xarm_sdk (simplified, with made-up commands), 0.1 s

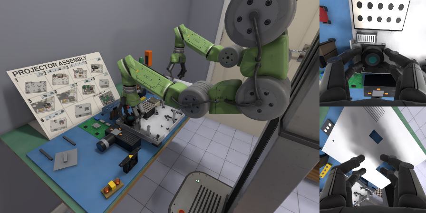R 475 -258 130, 0 0 -100, -71 -71 0, 34, tips 18 -25 147, 18 25 147, -18 25 147, -18 -25 147. L 479 165 40, 0 0 -100, -100 -3 0, 50, tips 19 33 146, 18 -33 146, -18 -32 146, -18 32 146. Base. Camera 51 623 506, 43 -73 -53, -84 -54 6
right.set_servo_cartesian([474.8, -257.7, 130.0, -179.9, -0.1, -44.9])
right.set_gripper_position(230)
right.move_thumb(18.5, -25.4, 146.7)
right.move_index(18.4, 24.7, 146.9)
right.move_middle(-18.4, 25.2, 147.1)
right.move_ring(-18.4, -25.1, 146.9)
left.set_servo_cartesian([479.5, 164.9, 39.8, 179.8, 0.2, -88.3])
left.set_gripper_position(340)
left.move_thumb(18.9, 33.5, 146.0)
left.move_index(18.4, -33.0, 146.3)
left.move_middle(-18.4, -32.2, 146.0)
left.move_ring(-18.4, 31.8, 145.9)
base.move(0.0, 0.0, 0.0)

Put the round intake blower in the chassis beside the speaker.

right.set_gripper_position(232)
right.move_thumb(18.5, -25.2, 146.7)
right.move_index(18.4, 24.7, 147.0)
right.move_ring(-18.4, -25.0, 146.9)
left.set_servo_cartesian([479.6, 164.6, 40.2, 179.9, 0.2, -88.3])
left.set_gripper_position(375)
left.move_thumb(18.1, 35.4, 146.0)
left.move_index(18.4, -36.6, 146.3)
left.move_middle(-18.4, -36.0, 146.0)
left.move_ring(-18.4, 35.7, 145.8)
base.move(0.0, 0.1, 0.0)
